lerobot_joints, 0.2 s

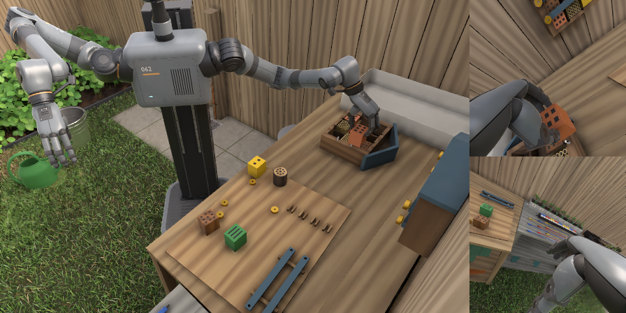R joints 51 126 -33 143 109 -46 28, 451 -260 324, 0 1 -100, 94 34 1, 96, tips 17 -13 122, 29 106 123, 6 107 125, -18 107 121. L joints -32 41 54 120 44 -85 24, 273 672 179, 1 -1 -100, -67 -74 0, 40, tips 16 -18 124, 26 -75 125, 6 -75 124, -14 -43 56. Torso joints 630. Base. Camera 1196 232 946, -73 -1 -68, 3 100 -5
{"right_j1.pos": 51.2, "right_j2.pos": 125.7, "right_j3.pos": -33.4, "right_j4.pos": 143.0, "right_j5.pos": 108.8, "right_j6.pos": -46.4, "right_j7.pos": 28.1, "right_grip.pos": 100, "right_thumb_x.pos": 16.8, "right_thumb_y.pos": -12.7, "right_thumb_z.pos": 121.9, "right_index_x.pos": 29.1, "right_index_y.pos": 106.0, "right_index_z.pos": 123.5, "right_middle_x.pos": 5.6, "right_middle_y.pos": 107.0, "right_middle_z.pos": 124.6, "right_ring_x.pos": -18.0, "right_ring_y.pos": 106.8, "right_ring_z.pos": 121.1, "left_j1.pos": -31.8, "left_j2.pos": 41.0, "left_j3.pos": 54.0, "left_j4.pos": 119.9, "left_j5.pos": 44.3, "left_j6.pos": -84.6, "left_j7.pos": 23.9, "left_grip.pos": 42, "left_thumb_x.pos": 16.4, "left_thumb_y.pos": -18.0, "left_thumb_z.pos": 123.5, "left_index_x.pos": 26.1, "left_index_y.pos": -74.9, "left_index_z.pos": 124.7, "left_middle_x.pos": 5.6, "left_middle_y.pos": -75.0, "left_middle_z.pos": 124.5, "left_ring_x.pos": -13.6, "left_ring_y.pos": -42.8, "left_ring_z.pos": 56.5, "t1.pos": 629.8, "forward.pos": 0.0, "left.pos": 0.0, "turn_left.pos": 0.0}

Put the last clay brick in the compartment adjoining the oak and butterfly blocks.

{"right_j1.pos": 51.0, "right_j2.pos": 125.8, "right_j3.pos": -33.5, "right_j4.pos": 143.1, "right_j5.pos": 108.6, "right_j6.pos": -46.2, "right_j7.pos": 28.2, "right_grip.pos": 100, "right_thumb_x.pos": 16.8, "right_thumb_y.pos": -12.7, "right_thumb_z.pos": 121.9, "right_index_x.pos": 29.1, "right_index_y.pos": 105.9, "right_index_z.pos": 123.5, "right_middle_x.pos": 5.6, "right_middle_y.pos": 107.0, "right_middle_z.pos": 124.6, "right_ring_x.pos": -18.0, "right_ring_y.pos": 106.8, "right_ring_z.pos": 121.1, "left_j1.pos": -33.8, "left_j2.pos": 41.7, "left_j3.pos": 59.3, "left_j4.pos": 113.1, "left_j5.pos": 49.1, "left_j6.pos": -81.9, "left_j7.pos": 15.9, "left_grip.pos": 27, "left_thumb_x.pos": 22.4, "left_thumb_y.pos": -57.0, "left_thumb_z.pos": 110.5, "left_index_x.pos": 24.6, "left_index_y.pos": -55.6, "left_index_z.pos": 120.2, "left_middle_x.pos": 5.6, "left_middle_y.pos": -55.5, "left_middle_z.pos": 118.0, "left_ring_x.pos": -13.4, "left_ring_y.pos": -42.8, "left_ring_z.pos": 56.4, "t1.pos": 631.1, "forward.pos": 0.0, "left.pos": 0.0, "turn_left.pos": 0.0}
